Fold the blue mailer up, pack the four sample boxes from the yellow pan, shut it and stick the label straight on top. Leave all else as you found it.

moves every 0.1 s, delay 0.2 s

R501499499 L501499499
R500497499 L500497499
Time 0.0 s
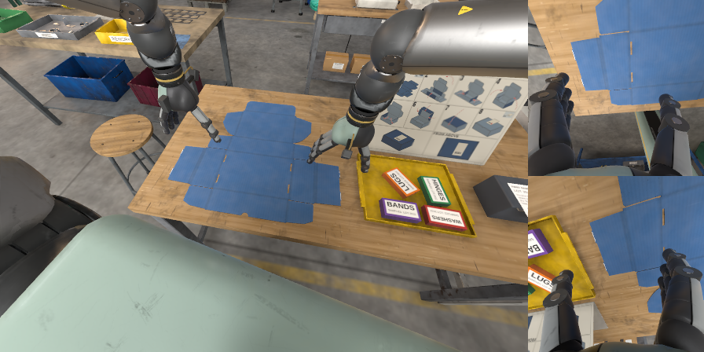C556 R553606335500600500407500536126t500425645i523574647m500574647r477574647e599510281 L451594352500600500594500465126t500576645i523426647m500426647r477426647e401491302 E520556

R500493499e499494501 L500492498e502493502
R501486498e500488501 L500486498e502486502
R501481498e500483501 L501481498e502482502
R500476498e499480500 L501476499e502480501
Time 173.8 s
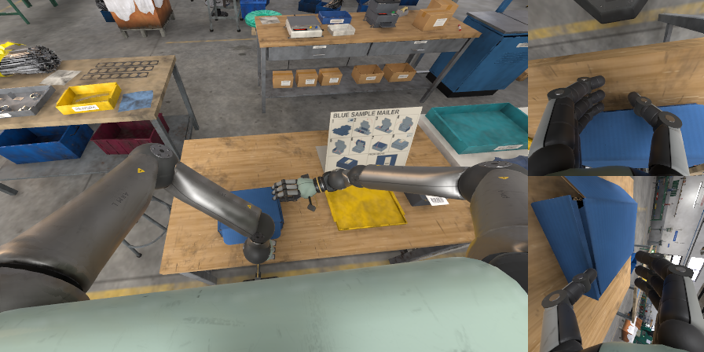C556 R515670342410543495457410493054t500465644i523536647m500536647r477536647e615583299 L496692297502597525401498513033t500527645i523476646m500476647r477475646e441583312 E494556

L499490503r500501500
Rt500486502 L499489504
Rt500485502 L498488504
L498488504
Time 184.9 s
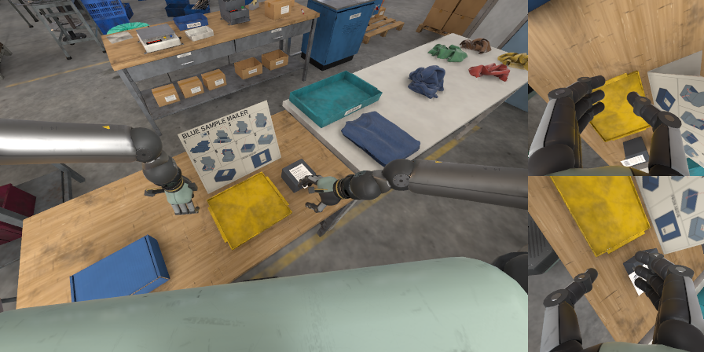C556 R540655335453582533490457590055t500463645i523535647m500536647r477536646e634563279 L434654327498599510488490599033t500526645i523476647m500475647r477476647e378543292 E494556

hold
hold
hold
hold
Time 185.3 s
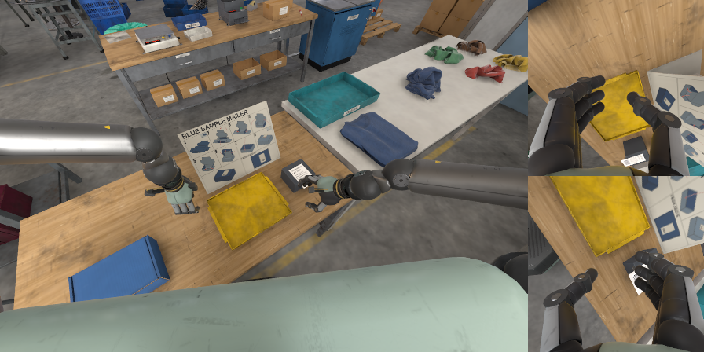C556 R541654335454582534489457590055t500463645i523535647m500536647r477536646e637563280 L436654328499599511488489599033t500526645i523476647m500475647r477476647e382543293 E494556

hold
hold
hold
R513502510508492500500
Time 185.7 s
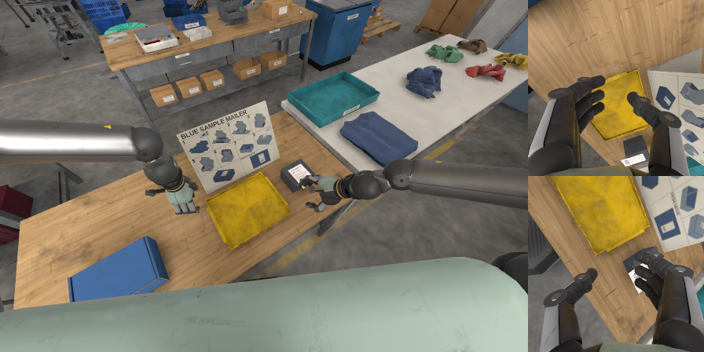C556 R541655335454582534490457590055t500463645i523535647m500536647r477536646e636563279 L436654328499599510488489599033t500526645i523476647m500475647r477476647e381543293 E494556

R528504521516485500500
R535505524519483500500
R536505525520482500500
R534505525520482500500
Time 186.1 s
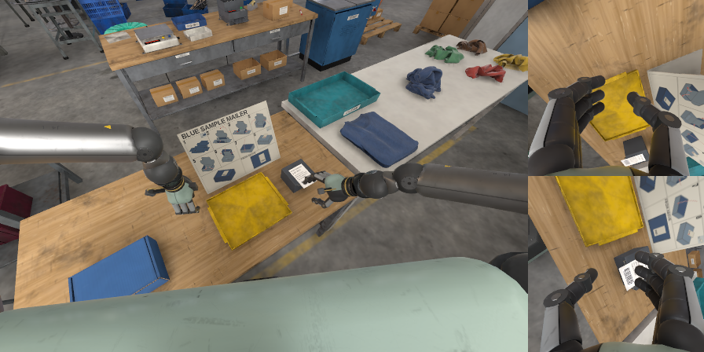C556 R551656343447575540474441577055t500463645i523536647m500536647r477536646e639562273 L436654328499599510488489599033t500526645i523476647m500475647r477476647e381543293 E494556

R532505524520482500500
R532506524520482499500
R530509522519484499500
R520517515513489500500
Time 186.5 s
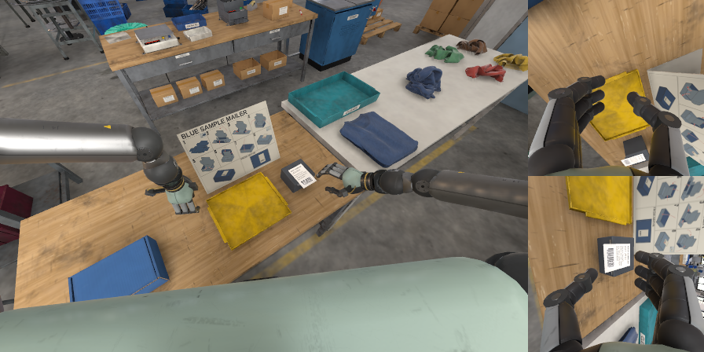C556 R565658354436563544456423546055t500463645i523535647m500536647r477536646e640563271 L436654328499599511488489599033t500526645i523476647m500475647r477476647e381543293 E494556

R510525506506495500500
R503517502
hold
hold
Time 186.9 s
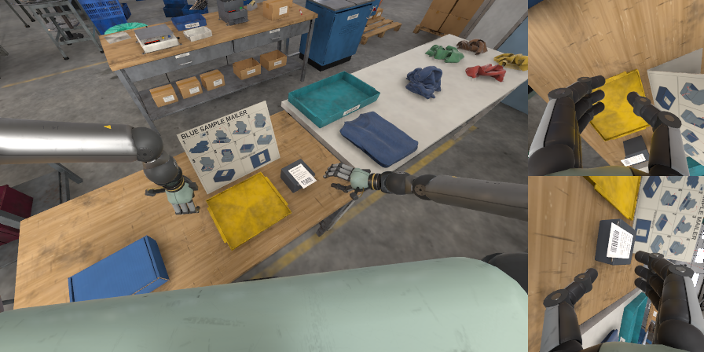C556 R571667359431557545452418531055t500463645i523535647m500536647r477536646e637568275 L436654328499599510488490599033t500526645i523476647m500475647r477476647e380543293 E494556

hold
hold
hold
R500499500
R500499501
